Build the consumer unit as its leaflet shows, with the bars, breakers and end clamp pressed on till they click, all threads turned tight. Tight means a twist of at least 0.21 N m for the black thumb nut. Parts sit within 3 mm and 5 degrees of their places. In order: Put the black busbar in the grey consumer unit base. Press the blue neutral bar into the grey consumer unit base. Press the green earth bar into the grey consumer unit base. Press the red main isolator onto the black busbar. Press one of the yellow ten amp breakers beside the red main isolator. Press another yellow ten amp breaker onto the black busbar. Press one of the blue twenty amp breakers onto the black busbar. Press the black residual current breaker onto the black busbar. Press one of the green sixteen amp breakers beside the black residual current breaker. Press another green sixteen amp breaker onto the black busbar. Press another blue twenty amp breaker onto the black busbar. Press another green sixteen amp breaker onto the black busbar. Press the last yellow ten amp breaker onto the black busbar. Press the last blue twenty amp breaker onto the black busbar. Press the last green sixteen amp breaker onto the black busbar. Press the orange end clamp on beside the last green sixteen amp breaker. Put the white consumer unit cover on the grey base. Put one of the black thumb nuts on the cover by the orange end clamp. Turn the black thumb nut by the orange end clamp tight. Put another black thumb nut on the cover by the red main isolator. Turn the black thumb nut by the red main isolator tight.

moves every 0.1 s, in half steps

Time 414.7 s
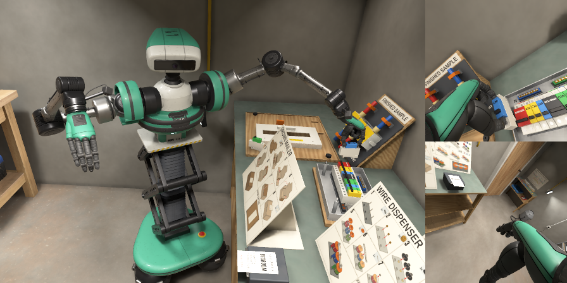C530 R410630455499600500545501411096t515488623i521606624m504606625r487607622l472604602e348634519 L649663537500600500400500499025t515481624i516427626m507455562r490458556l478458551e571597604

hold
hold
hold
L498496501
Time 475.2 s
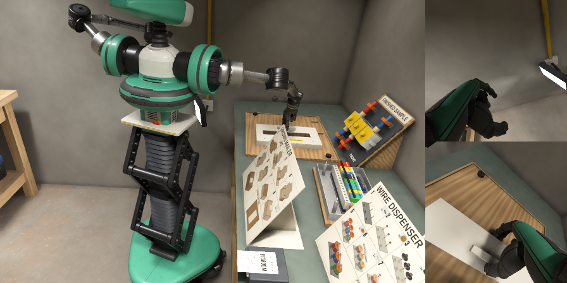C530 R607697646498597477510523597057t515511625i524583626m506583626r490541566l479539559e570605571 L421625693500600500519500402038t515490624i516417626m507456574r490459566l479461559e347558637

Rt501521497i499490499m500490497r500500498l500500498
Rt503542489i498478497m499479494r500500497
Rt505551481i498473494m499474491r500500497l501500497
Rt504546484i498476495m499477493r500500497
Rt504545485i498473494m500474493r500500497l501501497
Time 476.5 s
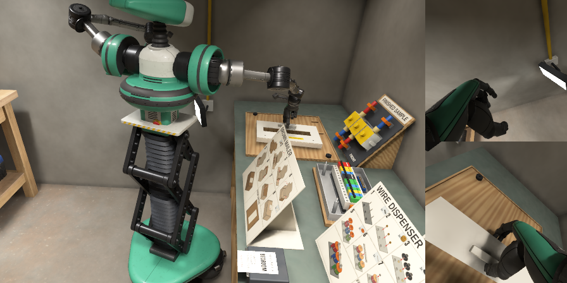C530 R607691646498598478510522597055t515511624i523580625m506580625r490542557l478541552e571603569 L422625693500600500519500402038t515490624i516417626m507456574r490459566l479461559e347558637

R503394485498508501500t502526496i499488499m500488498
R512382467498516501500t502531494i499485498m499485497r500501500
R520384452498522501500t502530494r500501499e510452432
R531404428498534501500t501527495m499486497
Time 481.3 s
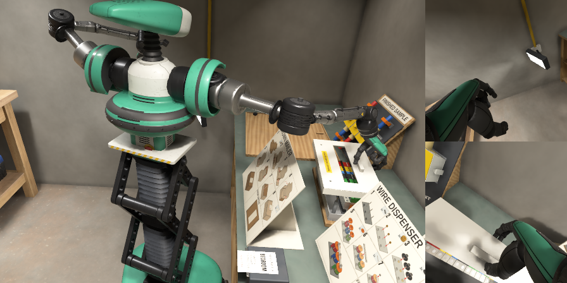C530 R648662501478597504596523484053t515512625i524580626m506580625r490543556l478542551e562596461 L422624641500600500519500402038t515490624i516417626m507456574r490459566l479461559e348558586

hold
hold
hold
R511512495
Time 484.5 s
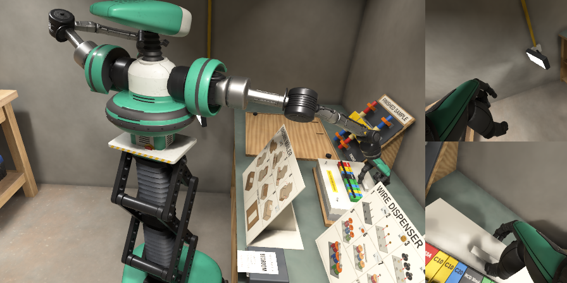C530 R658686502477597501596523484053t514512625i524580626m506580625r490543556l478542551e572597484 L422625642500600500519500402038t515490624i516417626m507456574r490459566l479461559e348558586

hold
R498500501500500500500t501516498i499492499m500492499
Rt500505500i500497500m500497500
Rt500499500i500501500m500501500
R500500500500500500500t500499500i500501500m500501500
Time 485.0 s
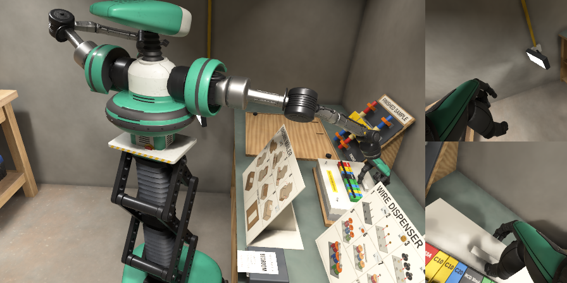C530 R658686502477597501596522484056t514510625i524581626m506581625r490543556l478542551e572597483 L422625642500600500519500402038t515490624i516417626m507456574r490459566l479461559e348558586

Rt500499500i500502500m500502500
Rt500498500i500502500m500502500
Rt500495500i500506500m500506500r500499501l500499501
Rt501495500i500506500m500506500r500499502l501497503
Rt501497500r500498506l501498505
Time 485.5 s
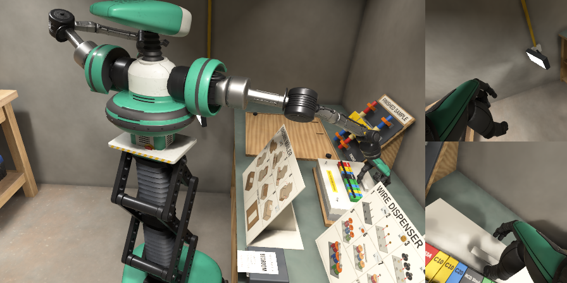C530 R658687502478597501596522484064t514506625i524585626m506585625r490542556l478541551e572597484 L422625642500600500519500402038t515490624i516417626m507456574r490459566l479461559e348558586

Rt501500500r500499504l501499503
Rr500498504l500501504
Rr500498503l500499504
R500496500r500499503
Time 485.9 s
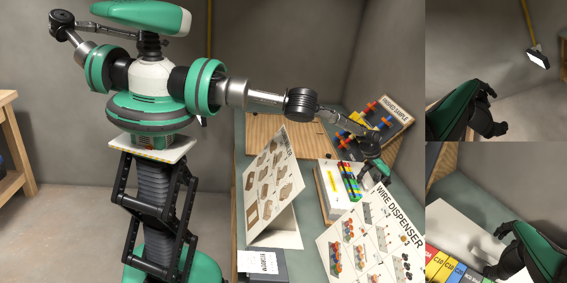C530 R658687502478597501596522484068t515505625i524588626m506588625r490539562l478540557e572597484 L422625642500600500519500402038t515490624i516417626m507456574r490459566l479461559e348558586

R500476500r500500502
R497452504l501500501
R487426522500502500500r500501502
R475410544502506499500
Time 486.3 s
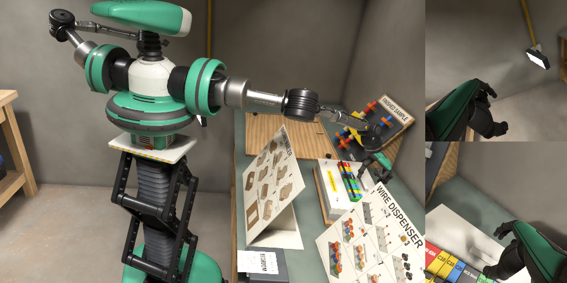C530 R657678503478597501596522484068t515505625i524588626m506588625r490540565l479539559e570595478 L422625642500600500519500402038t515490624i516417626m507456574r490459566l479461559e348558586

R465408572501508497500
R454424591500510496500
R446456610500510496500
R443484621500512496500
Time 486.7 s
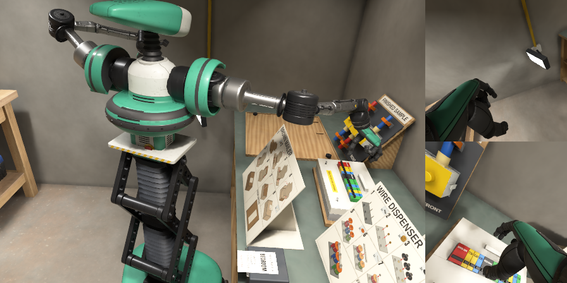C530 R649662520482598502596518477068t515505625i524588626m506588625r490540566l479539559e568594473 L422625642500600500519500402038t515490624i516417626m507456574r490459566l479461559e348558586

R441500627499512494500
R440502625499512494500
R439502623499512494500
R439500623499514494500
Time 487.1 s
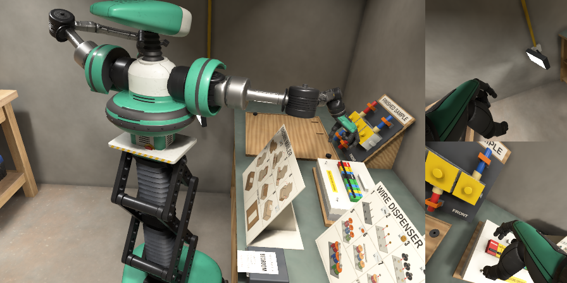C530 R637662545487599502594513469068t515505625i524588626m506588625r490540566l479539559e572593483 L422625642500600500519500402038t515490624i516417626m507456574r490459566l479461559e348558586

R439500623499514494500
R440498625499512494500
R442500624499512494500
R441500622499512494500e497492614
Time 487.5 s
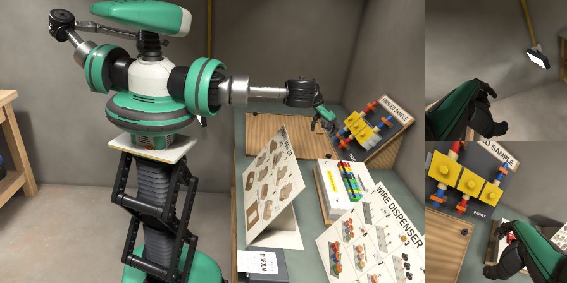C530 R626662570492600502591508460068t515505625i524588626m506588625r490540566l479539559e574593502 L422625642500600500519500402038t515490624i516417626m507456574r490459566l479461559e348558586

R441500622499512494500e488496621
R441496622499512494500e477504622
R441500618497514495500e463510626
R445500611497512495500
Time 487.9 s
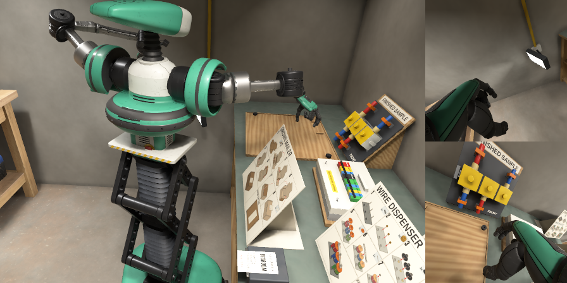C530 R614663595497600501587503452068t515505625i524588626m506588625r490540566l479539559e570593527 L422625642500600500519500402038t515490624i516417626m507456574r490459566l479461559e348558586

R454498591499510494500
R467500564500506496500
R485498532
hold
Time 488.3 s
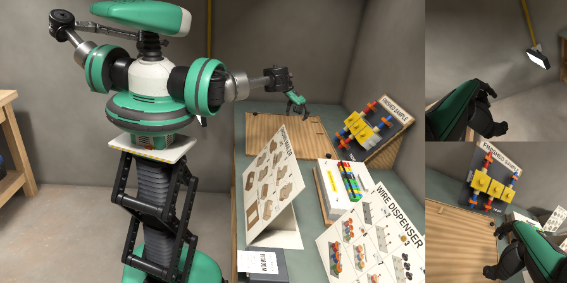C530 R607663609500600500585500447068t515505625i524588626m506588625r490540566l479539559e562595542 L422625642500600500519500402038t515490624i516417626m507456574r490459566l479461559e348558586

hold
hold
hold
R498500501
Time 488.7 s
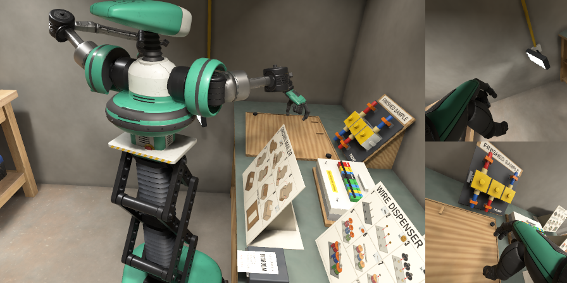C530 R607662609500600500585500447068t515505625i524588626m506588625r490540566l479539559e562595542 L422625642500600500519500402038t515490624i516417626m507456574r490459566l479461559e348558586

R498498501 L500502500
Re501502502 L500508500e502502499
R502496499e502506499 L500514500e502512499
Re505512497 L500522500e500524500
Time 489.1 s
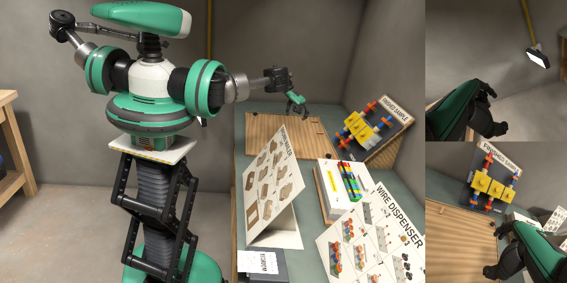C530 R607662609500600500585500447068t515505625i524588626m506588625r490540566l479539559e562595542 L422627642500600500519500402038t515490624i516417626m507456574r490459566l479461559e348558586

Re508518494 L500530500e500532500
Re511520495 L500536500e500536500
Re511524495 L500538500e500542500
Re511524495 L500538500e498546501
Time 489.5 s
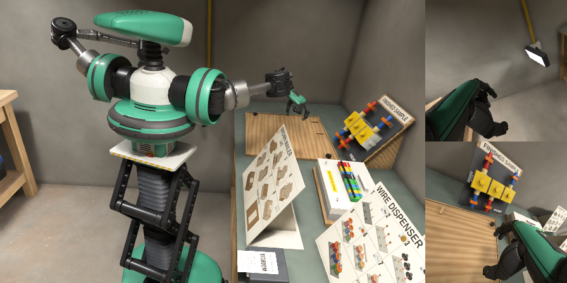C530 R607662609500600500585500447068t515505625i524588626m506588625r490540566l479539559e564599541 L422635642500600500519500402038t515490624i516417626m507456574r490459566l479461559e348565586

Re509526495 L500540500e497546504
Re507522496 L500540500e499542503
R498498501e508522498 L500536500e499542503
Re508524498 L499534498e498542501
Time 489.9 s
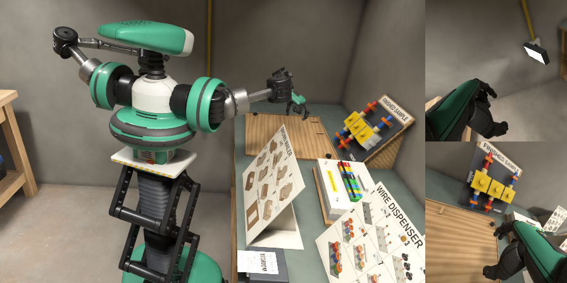C530 R607662609500600500585500447068t515505625i524588626m506588625r490540566l479539559e566604540 L422643642500600500519500402038t515490624i516417626m507456574r490459566l479461559e348575587

R500500500e506520499 L500526500e498536501
Re504514500 L500518500e498526501
R500500500 L499510498e498516501
hold
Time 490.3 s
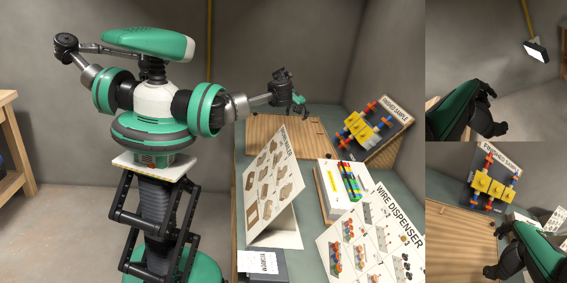C530 R607662609500600500585500448068t515505625i524588626m506588625r490540566l479539559e567607539 L422646642500600500519500402038t515490624i516417626m507456574r490459566l479461559e347581587

hold
hold
hold
B501500501
B506502506
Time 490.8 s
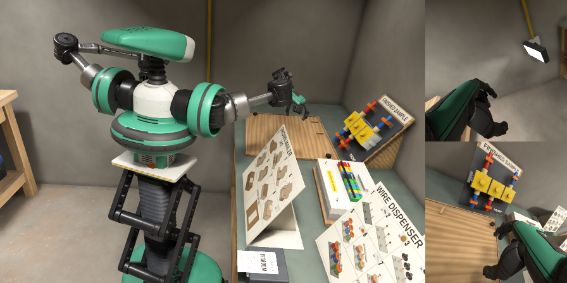C530 R607662609500600500585500448068t515505625i524588626m506588625r490540566l479539559e567607539 L422646642500600500519500402038t515490624i516417626m507456574r490459566l479461559e347581587

B515504516
B524506527
B530508535
B534509538
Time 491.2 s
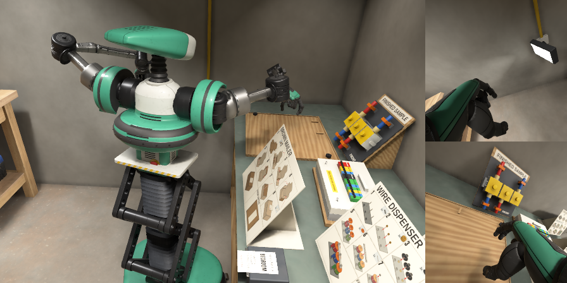C530 R602662628500600501588501453068t515505625i524588626m506588625r490540566l479539559e567607555 L415646648500600500525500403038t515490624i516417626m507456574r490459566l479461559e345581589

B534510538
B530508534
L500498496 B523506527
B514503516
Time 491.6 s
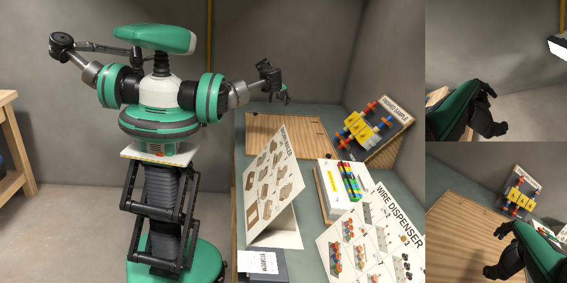C530 R594663654500600500592500461068t515505625i524588626m506588625r490540566l479539559e564607580 L406647657500600500534499406038t515490624i516417626m507456574r490459566l479461559e340581591

B507502508
B507501509
B515501518
B525502529
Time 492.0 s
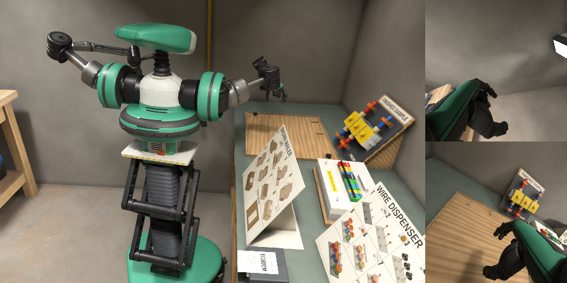C530 R589662662500600501594501465068t515505625i524588626m506588625r490540566l479539559e564607587 L402646658500600501538500407038t515490624i516417626m507456574r490459566l479461559e339580591

B532503536
B535504539
B534504538
B530503533
